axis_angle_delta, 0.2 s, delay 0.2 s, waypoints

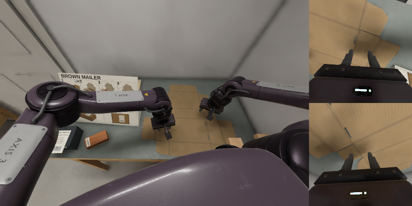R 373 -453 51, 22 -12 -97, 68 73 6, 45. L 354 -170 56, 3 -14 -99, 18 97 -13, 45. Base. Head -20 54. Camera 122 -29 672, 55 -20 -81, -34 -94 0

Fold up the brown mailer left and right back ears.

right position: -2.8 -6.1 -1.3; rotation: 0.05 -0.06 1.00 19.4
left position: 10.5 -2.1 -1.3; rotation: -0.18 -0.82 -0.55 16.1
base: 0.0 0.0 0.0
